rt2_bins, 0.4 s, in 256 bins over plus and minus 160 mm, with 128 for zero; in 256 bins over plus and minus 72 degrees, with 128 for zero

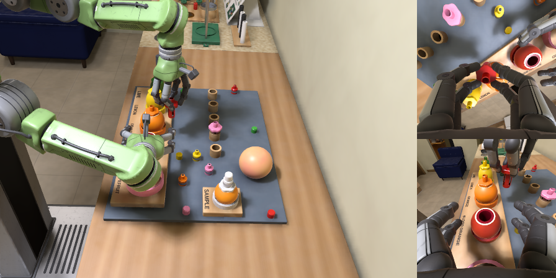R 415 -89 956, -2 91 -42, 100 1 -3, 99, tips 19 -57 146, 18 57 146, -18 58 147, -18 -58 146. L 470 13 1002, 1 0 -100, -63 -78 -1, 19, tips 19 17 146, 18 -19 146, -18 -17 146, -18 16 146. Base. Camera 519 -843 1604, 6 76 -65, 100 -3 6

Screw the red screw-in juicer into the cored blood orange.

0 124 128 119 155 126 119 54 128 128 128 128 128 128 128 128 128 128 128 128 95 74 135 128 127 141 247 129 130 129 128 126 128 128 126 128 128 130 129 128 128 128
